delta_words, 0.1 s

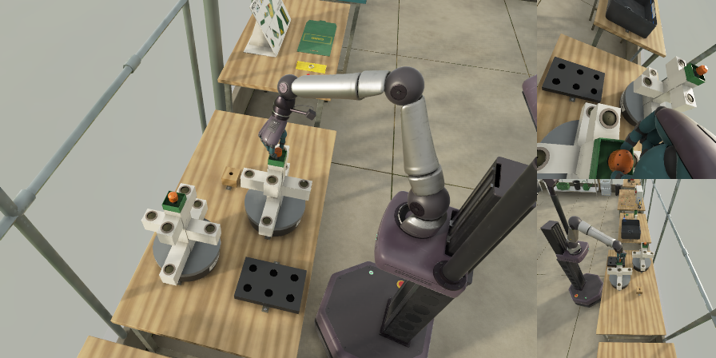R 51 963 904, 14 98 17, -61 22 -76, 14, tips 14 25 124, 16 64 125, 7 45 63, -10 42 57, -22 41 52. Base. Camera 1359, 2 78 63, 100 -2 0

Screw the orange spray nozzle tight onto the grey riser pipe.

R right 1 down 1 away 2 cw 40 close 14t502512497i501487496m500500500r500500500l500501499 B500500500
